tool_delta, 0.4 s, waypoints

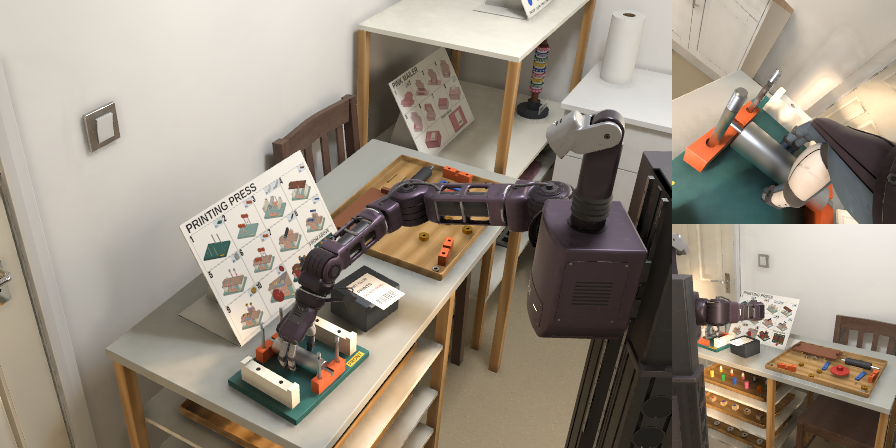R -72 1115 1186, 1 100 -1, -62 0 -79, 48, tips 12 8 104, 20 69 105, 5 69 106, -9 35 51, -18 34 46. Base. Camera 1153, 0 55 84, 100 0 0

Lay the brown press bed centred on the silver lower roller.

R498494451500500502498t500502500i500499500m500499500r500500503l500500502 B500500500
